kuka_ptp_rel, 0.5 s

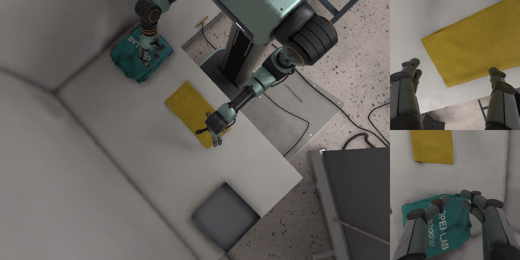R joints -27 1 131 17 -82 -2, 354 -174 185, 36 29 -89, 93 0 37, 20, tips 0 -19 146, 12 18 146, -12 18 147. L joints -13 -5 102 -4 -88 64, 346 211 57, 0 0 -100, -43 -90 0, 126, tips 0 75 145, 12 -74 147, -12 -74 147. Torso joints 898. Base. Camera 502 254 1322, -7 -7 -99, -74 68 0

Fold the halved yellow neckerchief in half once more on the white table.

R: PTP_REL {A1 0.99, A2 0.29, A3 -0.71, A4 0.11, A5 -0.59, A6 0.33}
R: GRIP(20.5)
L: PTP_REL {A1 0.81, A2 0.07, A3 -0.98, A4 0.06, A5 -0.07, A6 0.10}
SET_base({forward 14.4, left -88.9, turn_left 0.12})
